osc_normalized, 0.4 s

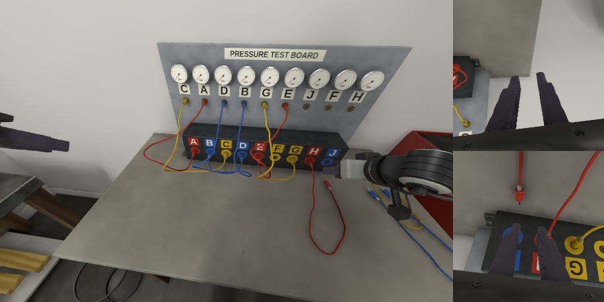R 462 -385 92, 64 -11 -76, 16 99 0, 26. L 442 369 264, 64 -1 -77, 0 100 0, 26. Base. Head -4 42. Camera 153 -6 485, 74 -5 -67, -7 -100 0

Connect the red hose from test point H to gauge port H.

[-0.102, -0.115, -0.061, 0.003, 0.007, 0.042, 0.59, 0.000, 0.000, 0.000, 0.000, 0.000, 0.000, 0.59, 0.000, 0.000, 0.000, 0.000, 0.000]
